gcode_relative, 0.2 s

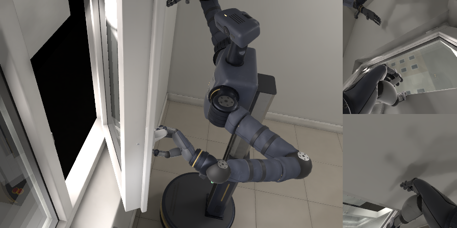R 350 -98 1650, 25 91 -34, 90 -35 -27, 96, tips 15 -12 123, 21 106 124, 4 106 125, -13 107 122, -28 104 102. L 304 499 1449, 96 27 -8, -29 90 -32, 24, tips 15 -28 124, 21 -69 126, 4 -65 125, -12 -66 122, -28 -68 109. Camera 217 1069 2176, 5 -70 -71, -98 -17 10

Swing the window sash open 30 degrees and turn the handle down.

T1 G91 G1 X-1.5 Y3.2 Z4.8 A-0.2 B0.0 C0.0 S96.0
T2 G91 G1 X-12.5 Y18.5 Z-1.8 A5.6 B3.3 C0.8 S9.0
T2 M100 (index) 0.1 0.9 -0.8
